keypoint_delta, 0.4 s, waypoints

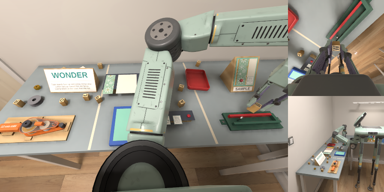R 392 320 219, -1 100 -1, 69 0 -73, 23. Base. Head -3 52. Camera 461, 0 79 62, 100 0 0

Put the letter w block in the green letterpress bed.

R611511503523501509481501497 E499499
